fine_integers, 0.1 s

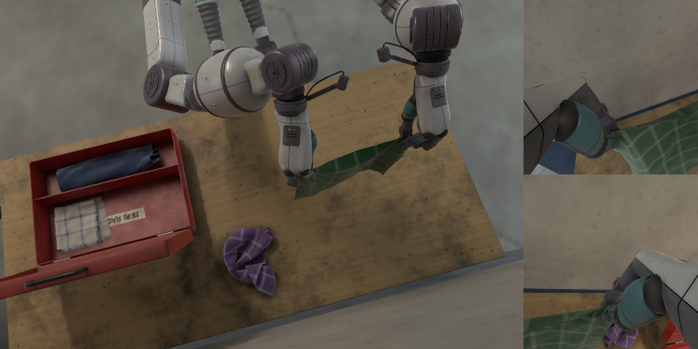R 936 -39 1174, 19 16 -97, 86 -51 8, 0, tips 22 52 153, 31 65 156, 6 58 153. L 936 204 1175, 10 -16 -98, -99 -6 -9, 0, tips 21 -50 153, 30 -64 155, 5 -57 152. Base. Camera 1165 -187 2020, -29 6 -96, 30 95 -4
93593,-3878,117368,-26618,-15354,-3836,0,2186,5165,15329,3126,6452,15552,598,5790,15283,93554,20386,117544,22389,-21188,2884,0,2066,-5004,15318,3032,-6373,15529,486,-5692,15248,0,0,0

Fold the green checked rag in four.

94295,-4057,116551,-26573,-15577,-3810,0,2523,8367,13856,2817,4069,14456,685,5004,14837,94209,20266,116666,22430,-21244,2955,0,2568,-8288,13821,2867,-3933,14415,644,-5059,14902,16,1,0
